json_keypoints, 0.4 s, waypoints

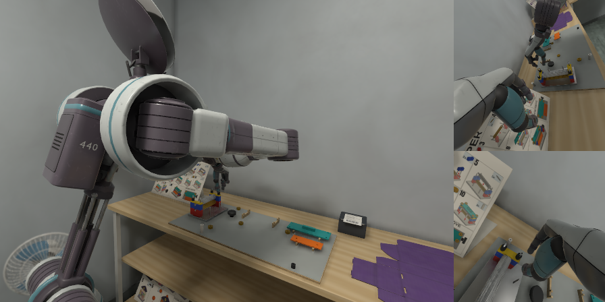R 696 233 144, 4 2 -100, 98 17 4, 14, tips 21 34 153, 23 83 155, 9 54 92. L 583 517 265, 0 0 -100, -65 76 0, 40, tips 22 -28 153, 30 -88 155, 6 -88 154. Camera -242 -659 550, 73 67 -14, 68 -73 4
{"right": {"points": [690.9, 230.5, 264.3, 678.8, 230.2, 143.7, 712.7, 236.0, 145.2], "thumb": [21.4, 33.7, 153.1], "index": [23.1, 82.8, 154.6], "middle": [8.7, 54.3, 92.5]}, "left": {"points": [582.3, 516.2, 385.2, 563.5, 539.4, 265.2, 602.2, 493.9, 265.2], "thumb": [21.5, -28.1, 153.0], "index": [30.3, -88.1, 154.8], "middle": [5.7, -88.4, 154.5]}}

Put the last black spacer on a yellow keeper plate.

{"right": {"points": [641.4, 70.7, 247.4, 627.5, 68.7, 126.9, 660.9, 77.1, 127.9], "thumb": [21.6, 33.4, 153.1], "index": [23.1, 82.4, 154.8], "middle": [8.7, 54.4, 92.7]}, "left": {"points": [582.3, 514.9, 385.3, 563.3, 538.3, 265.4, 602.2, 492.7, 265.3], "thumb": [21.7, -28.1, 153.0], "middle": [5.8, -88.4, 153.8]}}
